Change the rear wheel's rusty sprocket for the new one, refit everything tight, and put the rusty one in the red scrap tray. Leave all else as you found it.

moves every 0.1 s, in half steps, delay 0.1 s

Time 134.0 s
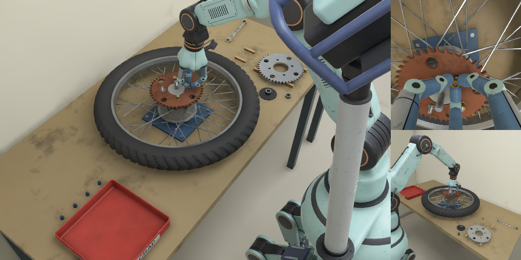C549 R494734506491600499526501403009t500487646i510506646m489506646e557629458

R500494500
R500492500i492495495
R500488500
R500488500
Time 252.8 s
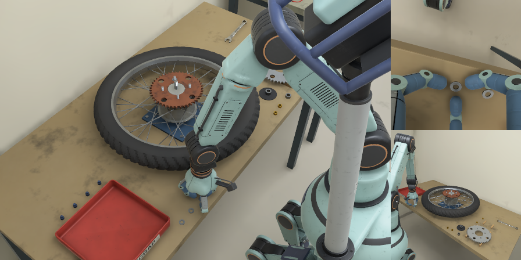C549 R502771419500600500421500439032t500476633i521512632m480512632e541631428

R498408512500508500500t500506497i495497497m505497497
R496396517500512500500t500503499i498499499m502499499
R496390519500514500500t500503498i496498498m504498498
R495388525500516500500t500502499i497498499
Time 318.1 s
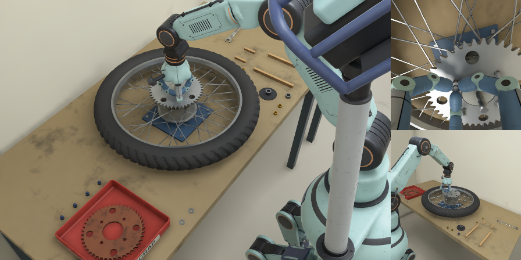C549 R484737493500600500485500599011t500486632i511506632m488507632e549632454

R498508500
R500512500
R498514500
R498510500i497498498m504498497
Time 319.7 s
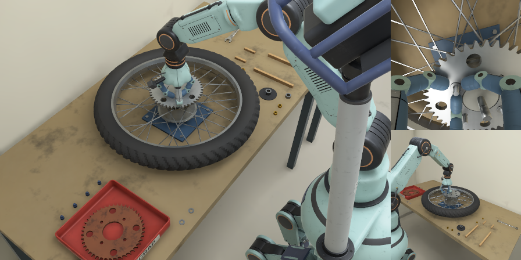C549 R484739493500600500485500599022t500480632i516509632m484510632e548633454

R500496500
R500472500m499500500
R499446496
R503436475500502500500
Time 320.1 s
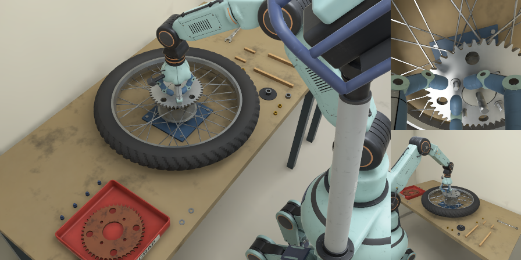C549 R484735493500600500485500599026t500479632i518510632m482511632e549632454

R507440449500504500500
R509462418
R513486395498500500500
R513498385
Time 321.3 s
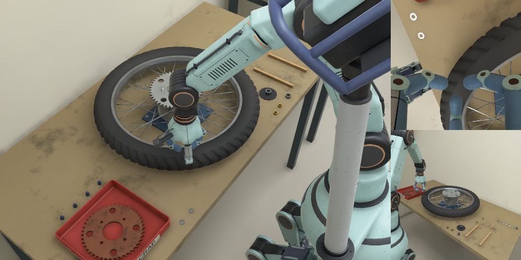C549 R492738433500600501484499599026t500479632i518510632m482511632e559619432

R508576424498490500500
R507570430498488500500
R508560438498486500500
R508552451498486500500
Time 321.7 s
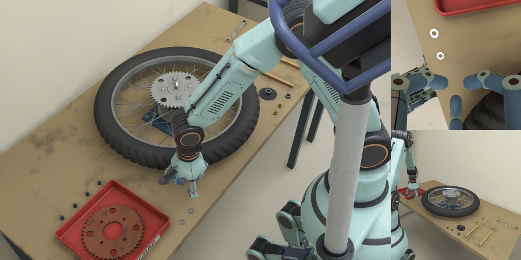C549 R494754417500600500476500597026t500479632i518510632m482511632e549624427

R505544461500490500500
R503536473500494500500
R502528486498496500500
R501516494
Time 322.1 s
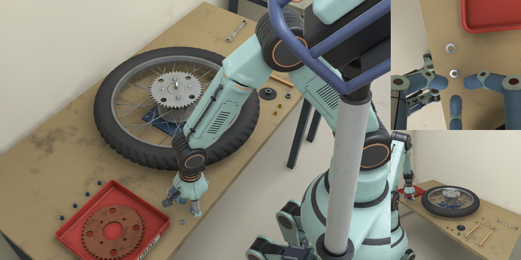C549 R495763409500600500469500595026t500479632i518510632m482511632e543629423

hold
hold
hold
R500510502
R500522502
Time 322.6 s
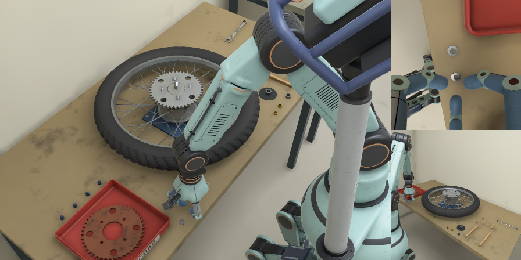C549 R495765409500600500469500595026t500479632i518510632m482511632e541630423

R500526500
R500526500
R500520502
R500514502
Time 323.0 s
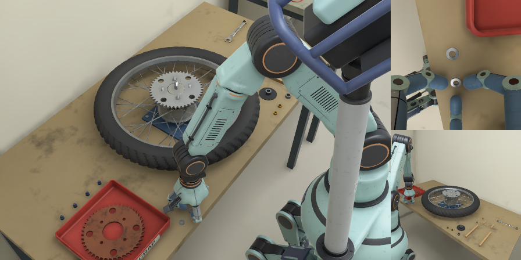C549 R495770409500600500469500595026t500479632i518510632m482511632e538633423

R500508500
R500504500
Rt500500501i500501501m500500501
hold
Rt500504501i496498501m504498501
hold
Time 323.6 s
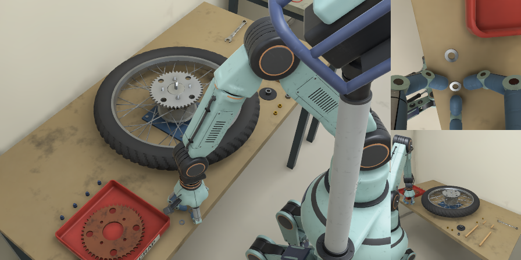C549 R495771409500600500469500595026t500480632i518510632m482511632e537634423

Rt500504500i496498500m504498500
Rt500504500i496498500m504497500
Ri496498500m504498500
Rt500503501m504498501
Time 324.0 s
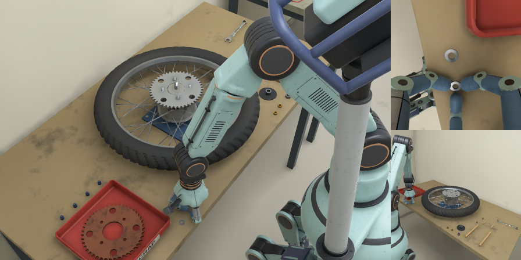C549 R495771409500600500469500595016t500484632i514508632m486508632e537634423

Rt500503501i496498501m504498501
Rt500499500i500500501m500500501
Rt500501499i497498498m503498498
Rt500502497i496497496m504497496
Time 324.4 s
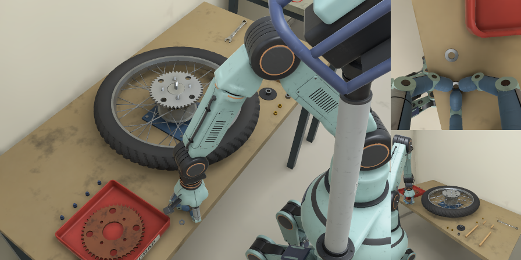C549 R495771409500600500469500595011t500486633i511507633m489507633e537634423

Ri496498497m504498497
hold
Rt500503499
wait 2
R501478508500502500500
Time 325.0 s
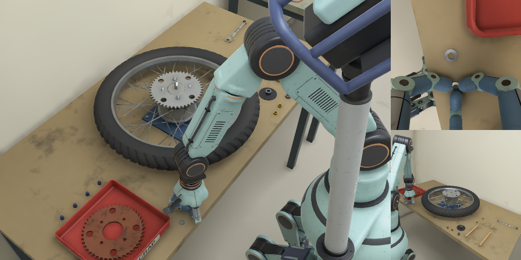C549 R495772409500600500469500595011t500486632i511506632m489507632e537634423

R501450520500504500500
R501428538500508500500
R501416552500512500500
R500410559502516500500
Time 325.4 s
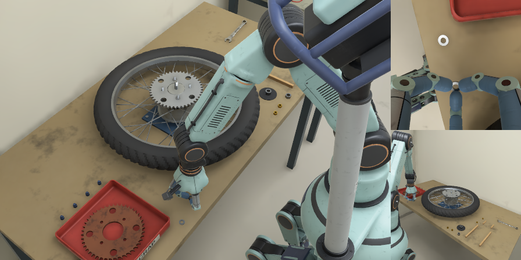C549 R495760415500600500473500596011t500486632i511507632m489507632e544628425

R498408563502516500500
R498408565500514498500
R501410566500516498500
R499414573502518500500
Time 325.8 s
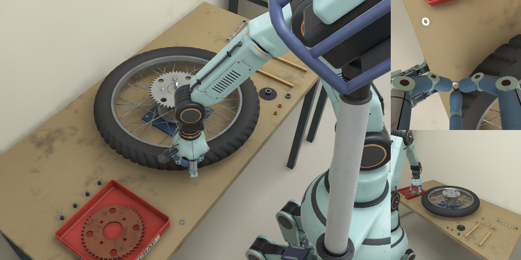C549 R495739429500600499485501599011t500486632i511507632m489507632e558619430

R499426581502520500500
R500452595500522498500
R500478607500524498500
R498496611502524500500
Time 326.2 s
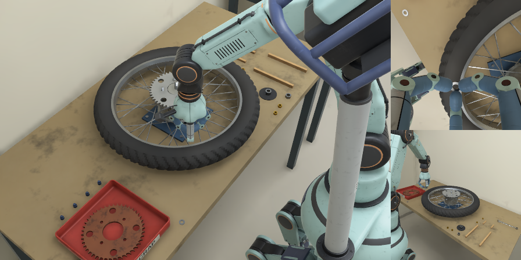C549 R495726448500600499501501600011t500486632i511507632m489507632e566616434

R499504613502524500500
R501508613502524500500
R500510611502522500500
R500508607502520500500
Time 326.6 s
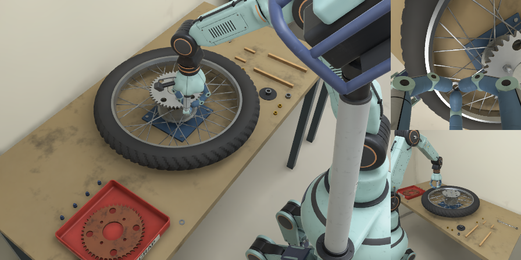C549 R494726473500600499519501598011t500486632i511507632m489507632e563619441

R500508605502518500500
R498508595502516500500
R499508583502514500500
R499506569502510500500
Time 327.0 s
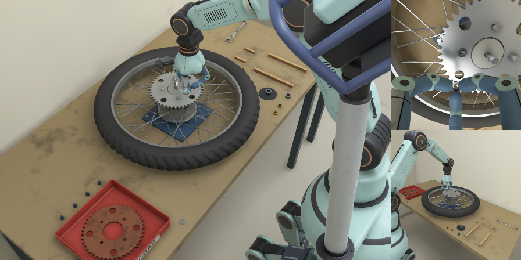C549 R494728495500600499532501595011t500486632i511507632m489507632e558625451

R501508556502508500500
R501512536502506500500
R499516520
R499510510
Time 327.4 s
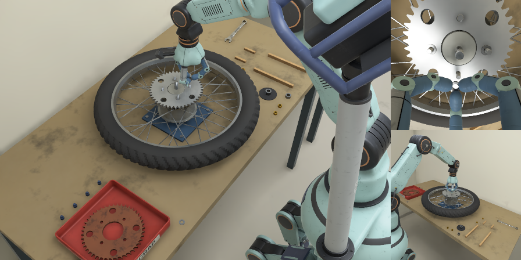C549 R493730506500600500537500593011t500486632i511506632m489507632e555630457

hold
hold
hold
R500512500
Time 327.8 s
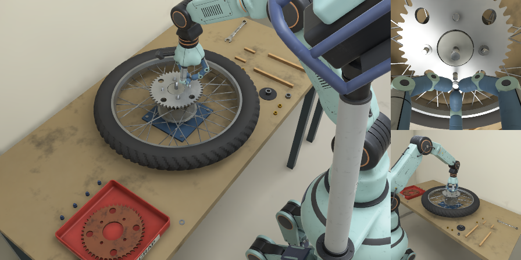C549 R494731506500600500537500593011t500486632i511507632m489507632e554631458

R502522500
R502520498
R500512498
R498510500
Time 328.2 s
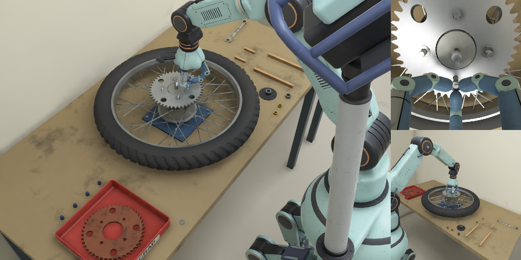C549 R494735506500600500537500593011t500486632i511506632m489507632e554631458

R500508500
R500506500
R500506500
hold
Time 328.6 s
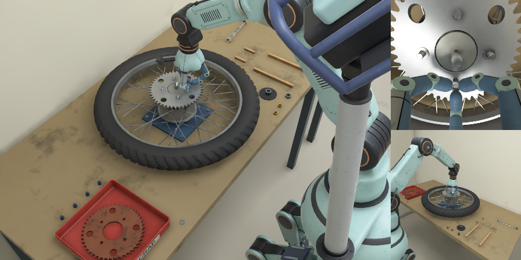C549 R494736506500600500537500593011t500486632i511506632m489507632e553632459

hold
hold
R500506500
R500512500
R500514500
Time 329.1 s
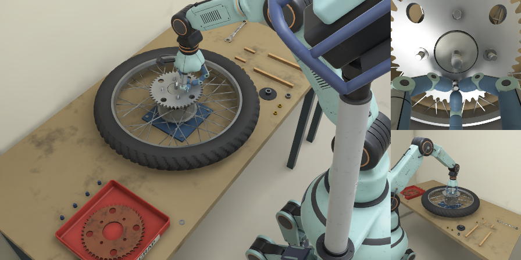C549 R494738506500600500537500593011t500486632i511507632m489507632e553632459

R500510500
Rt500503497i497497498m503497498
R500502500
hold
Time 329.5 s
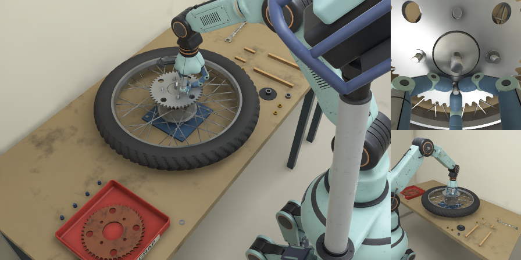C549 R494739506500600500537500593011t500486632i511506632m489507632e552633459

hold
Rt500503499i498498499m502498499
Rt500501500i499499500m501499500
Rt500499500i501501500m499501500
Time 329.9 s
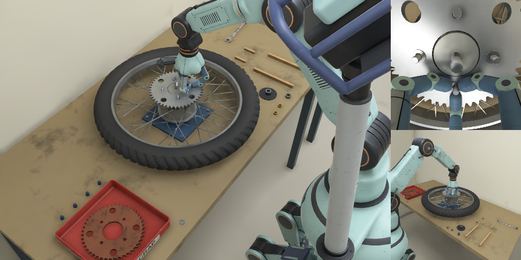C549 R494739506500600500537500593011t500486632i511506632m489506632e552633459

Rt500496500i503502500m497502500
Rt500494500i505503500m495503500
Rt500493500i506503500m494503500
Rt500494501
Ri503502501
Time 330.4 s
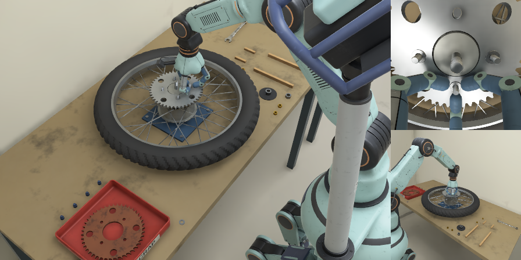C549 R494739506500600500537500593020t500481632i515509632m485509632e552633459

R500496500t500497501
R500472500
R499448496t500501500
R499436478t500502500
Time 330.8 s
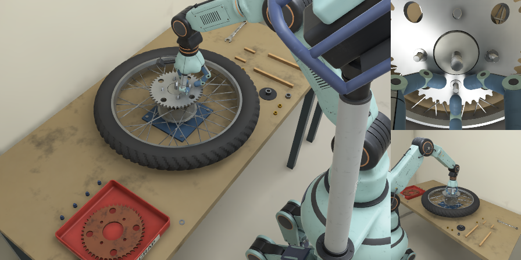C549 R494737506500600500537500593027t500476633i518510633m482510632e553632459

R498438454t500503500
R496460424500498500500
R493484400
R491498388498496500500
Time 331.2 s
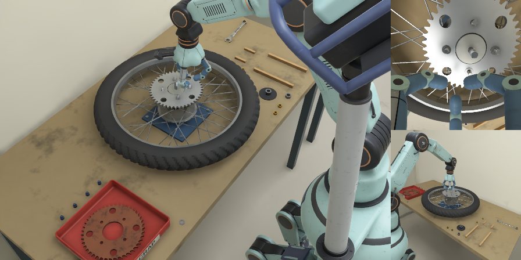C549 R493725496500600501536499593026t500479633i518510633m482510632e558625451

R493500388498496500500
R493500388498494500500
R493500388498494500500
R492502390500494500500
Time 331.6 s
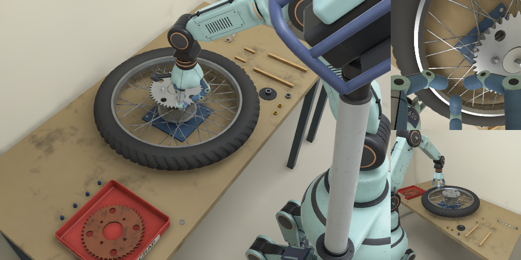C549 R492725472500600500533500594025t500479633i518510633m482510632e562620442

R492506390498492500500
R494520390498492500500
R494534394498492500500
R493550404498492500500
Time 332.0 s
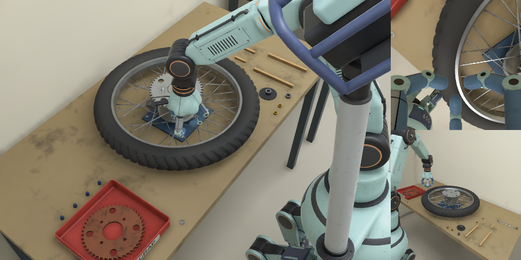C549 R491727447500600501528499596025t500479633i518510633m482510632e563617435

R492564410498494500500
R495570412498496500500
R495570414498496500500
R495568418
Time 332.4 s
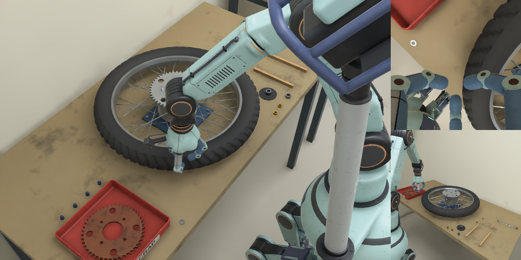C549 R490740427500600501523499597025t500479633i518510633m482510632e556620430

R496566420498498500500
R495560428
R496552438
R497544450
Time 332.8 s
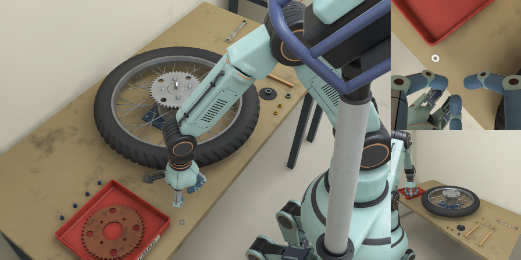C549 R489754410501600500522500598025t500479633i518510633m482510632e545627423

R499538460
R499532474500498502500
R498526486
R499514494498498500500
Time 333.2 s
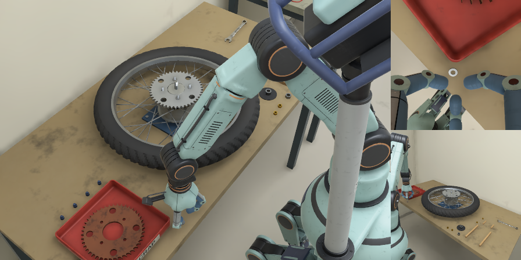C549 R489763401500600501521499598025t500479633i518510633m482510632e539632418

R500504498
hold
hold
R500512500
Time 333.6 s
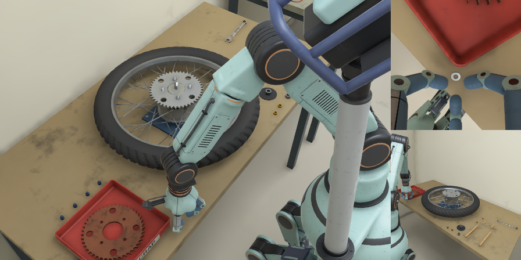C549 R488764400500600500520500598025t500479633i518510633m482510632e538633418

R500522500
R500526500
R500526500
R500522500
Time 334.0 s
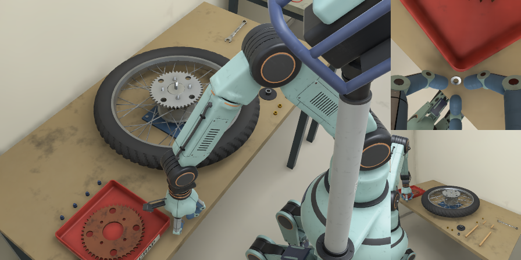C549 R488768400500600500520500598025t500479633i518510633m482510632e536635418

R500516500
hold
R502504500
hold
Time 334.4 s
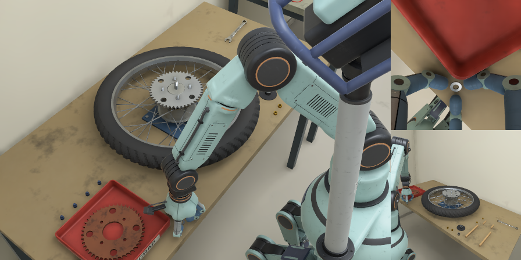C549 R488771400500600500521500598025t500480632i518510632m482510632e534637417

Rm500501501
Rt500504501i496498501m504498501
Ri496498500
Rt500504500i496498500
Rt500504500i496497500m504498500
Rt500504500i496497500m504498500
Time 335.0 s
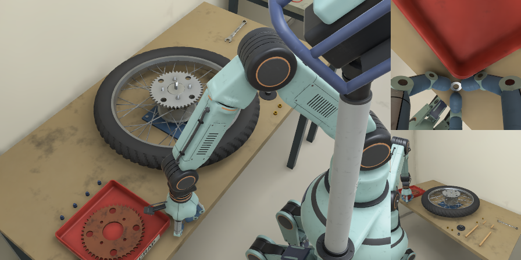C549 R489771400500600500521500598017t500484632i514508632m486508632e534637417

Ri496498500
Rt500504500i496498500m504498500
Rt500500499i499499499m501499499
Rt500502498i496498497m504498497
hold
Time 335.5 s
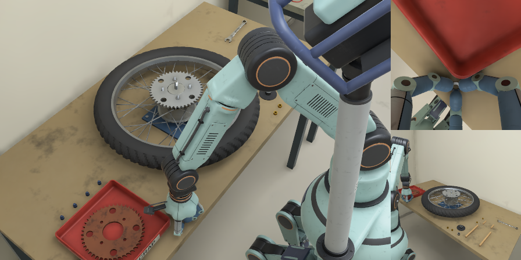C549 R489771400500600500520500598011t500487633i512507633m488507633e534637417

hold
hold
R500478512500502500500
R495452527
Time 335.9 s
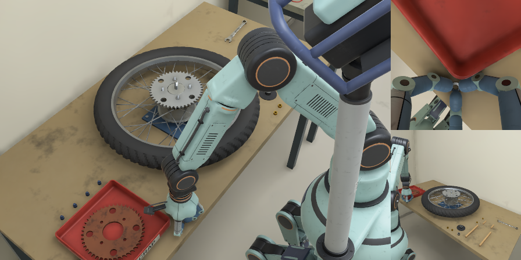C549 R489771400500600500521500598011t500486632i512506632m488507632e534637417

R492434549500494500500
R490428566502486500500
R490422576502480500500
R489420582500476498500
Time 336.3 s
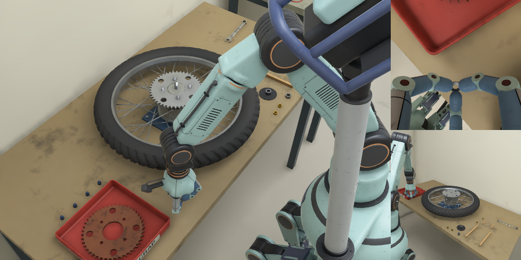C549 R487757412499600500514500599011t500486632i512506632m488507632e542630423

R487420582500474498500
R487420582502474500500
R487420582502474500500
R487426582502476498500
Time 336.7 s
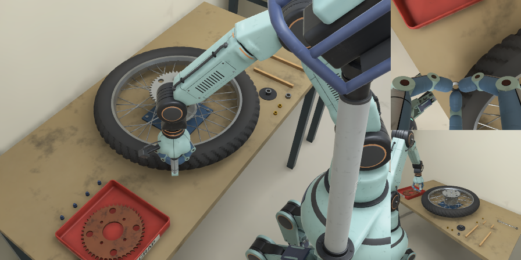C549 R484739430499600500495500600011t500486632i512506632m488507632e552623430

R486438591502476498500
R485452601502476500500
R484474607500478500500
R482492611500478500500
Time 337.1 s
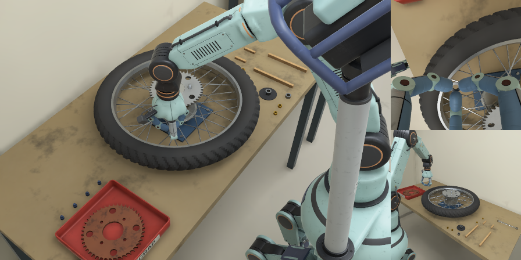C549 R480726450500600500477500597011t500486632i512506632m488507632e556622436

R483506613502478500500
R483508613502476500500
R484508611502474500500
R484508605502474500500
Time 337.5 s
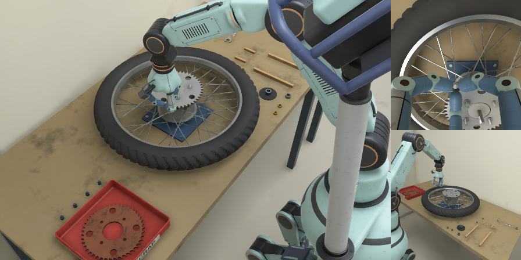C549 R476727475500600499460501592011t500486632i512506632m488507632e550628445

R484508595502470500500
R487508582502470500500
R491508570502478500500
R491508558502486500500
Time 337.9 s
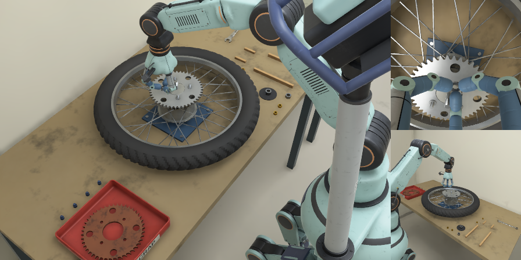C549 R473728495500600499441501581011t500486632i512506632m488507632e544636454

R493512537
R497516523
R499512510
hold
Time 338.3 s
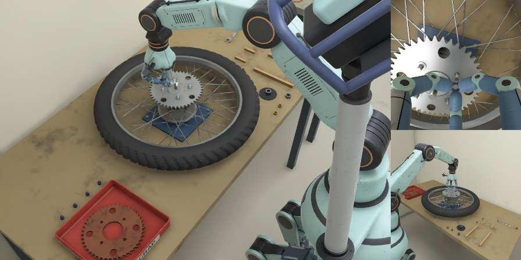C549 R471731503500600500438500578011t500486632i512506632m488507632e542642459

hold
hold
R498508498
R496518499
R496520501
